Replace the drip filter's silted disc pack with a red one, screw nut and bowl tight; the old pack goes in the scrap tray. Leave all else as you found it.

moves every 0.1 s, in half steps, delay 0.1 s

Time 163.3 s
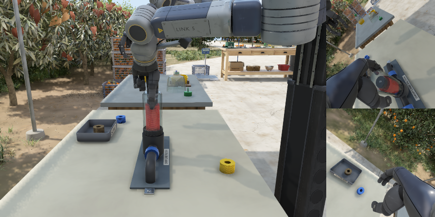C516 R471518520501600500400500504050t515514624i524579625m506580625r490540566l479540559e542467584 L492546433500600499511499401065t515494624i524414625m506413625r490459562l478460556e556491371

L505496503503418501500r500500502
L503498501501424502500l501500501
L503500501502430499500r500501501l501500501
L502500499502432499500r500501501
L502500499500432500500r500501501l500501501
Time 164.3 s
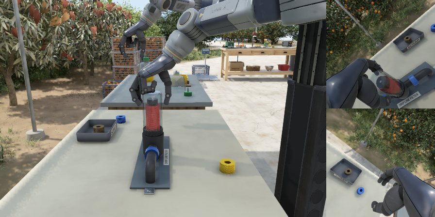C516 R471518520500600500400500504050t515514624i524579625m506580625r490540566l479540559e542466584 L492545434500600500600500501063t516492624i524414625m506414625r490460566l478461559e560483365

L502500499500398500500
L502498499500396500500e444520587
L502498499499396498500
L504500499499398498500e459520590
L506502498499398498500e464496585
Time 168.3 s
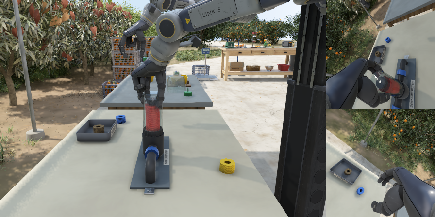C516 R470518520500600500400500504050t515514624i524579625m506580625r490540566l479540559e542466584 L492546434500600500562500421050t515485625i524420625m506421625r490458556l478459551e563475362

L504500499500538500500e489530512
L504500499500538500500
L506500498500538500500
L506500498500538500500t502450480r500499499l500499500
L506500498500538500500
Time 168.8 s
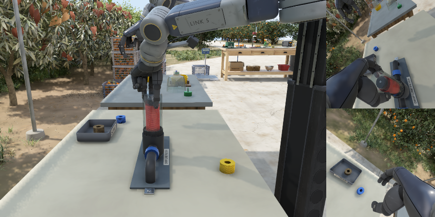C516 R470518520500600500400500504050t515514624i524579625m506580625r490540566l479540559e542466584 L492546434500600500531500405049t517485625i524420625m505421625r490458556l478459551e560483365

L506500498500538500500e475508527
L506500498500538500500t500450480
L506500498500534500500
L508500500500530500500t495451481i498529493m502524492
L508500500498522501500
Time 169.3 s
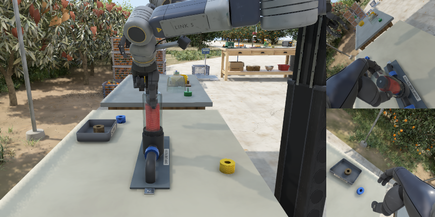C516 R470518520501600500400501504050t515514624i524579625m506580625r490540566l479540559e543466584 L491546434500600501497501400048t523485624i523420625m503423625r490457556l478458551e555485371

L506498498500492500500t490451480
hold
Lt489450480
hold
Lt490451480m503524491
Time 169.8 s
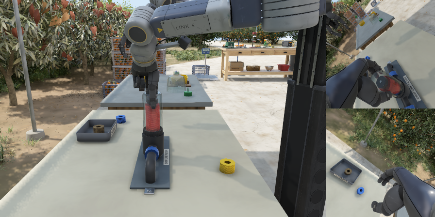C516 R471518520500600500400500504050t515514624i524579625m506580625r490540566l479540559e543466585 L491546434500600501500501400049t521485624i523420625m503423625r490457556l478458551e555486370

L504498499500502500500t495474494i499515498m502513496
L504498499498500501500t500499500i500500501m499500500
Lt500501500i500498500m499499500
Lt500502500i500498500m500497500
L503490497t500503500i500497500m500497500
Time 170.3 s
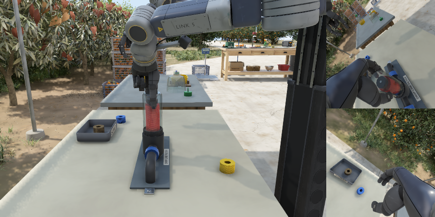C516 R471518520500600500400500504050t515514624i524579625m506580625r490540566l479540559e543466584 L492545434500600500501500400053t522488624i523418626m503420626r490457556l478458551e555486370

L503474497t498509500i500493500m501493500r500501502l500501501
L502454499500500500500t496513500i500487500m502486500r500503503l501503503e496472499
L502436499t495509500i500491500m502490500r500502506l501502506e494460500
L505426496t496503500i500498500m502496500r500501504l500500504e501462496
L508424493500498500500i500503500l500500503e506466492
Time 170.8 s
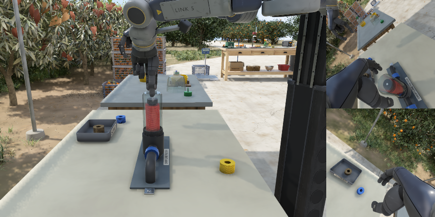C516 R471518520500600500400500504050t515514624i524579625m506580625r490540566l479540559e542467584 L491536434500600500501500400078t518499625i523406626m505408626r490460559l478460554e555480370

L517434480500494500500t498499500r500500502l500500502e515470481
L527448464500490500500e528476470
L539464446502486499500r500500502l500500502e547478456
L552474431502482499500r500500502
L557480421500480500500r500500502l501500501
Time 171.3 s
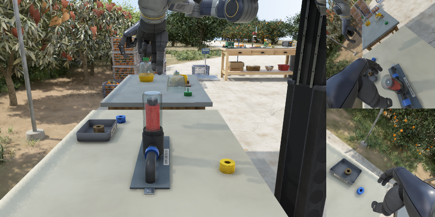C516 R470518520501600500400501504050t515514624i524579625m506580625r490540566l479540559e542467584 L497520426500600500508500400076t515499625i523408626m506408626r490460563l478460558e562472362

L559482421500480500500r500500502e584492448
L559482421499480498500l501501501e587488456
L557482421499478498500e585488465
L557482421500478500500e589496470
L557480421500480500500e591492477
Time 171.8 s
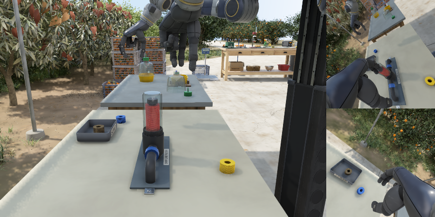C516 R471518520501600500400500504050t515514624i524579625m506580625r490540566l479540559e542467584 L514515402500600500530500405076t515499625i523408626m506408626r490460566l479461560e587469348

L554484426499482498500e579494486
L549486436499484498500e567500492
L537488451500486500500e553496496
L527492466500490500500e535496499
L515494483
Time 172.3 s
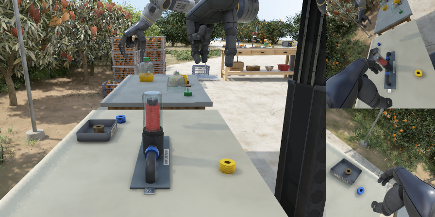C516 R471518520500600500400500504050t515514624i524579625m506580625r490540566l479540559e542466584 L526511386500600500544500410076t515499625i523408626m506408626r490460566l479461560e609468344

L506498494
hold
hold
hold
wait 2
L501500504
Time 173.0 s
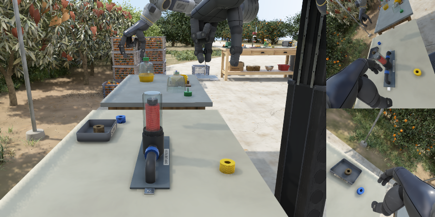C516 R471518520500600500400500504050t515514624i524579625m506580625r490540566l479540559e542467584 L528510383500600500546500411076t515499625i523408626m506408626r490460566l479461560e611468344

L499500504
hold
L502498499
hold
hold
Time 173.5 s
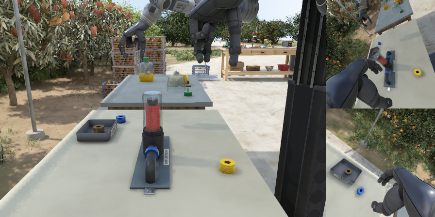C516 R471518520500600500400500504050t515514624i524579625m506580625r490540566l479540559e542467584 L527510384500600500545500411076t515499625i523408626m506408626r490460566l479461560e611468344

hold
hold
hold
hold
hold
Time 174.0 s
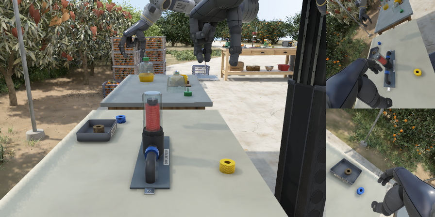C516 R471518520500600500400500504050t515514624i524579625m506580625r490540566l479540559e542467584 L527510383500600500546500411076t515499625i523408626m506408626r490460566l479461560e611468344

done
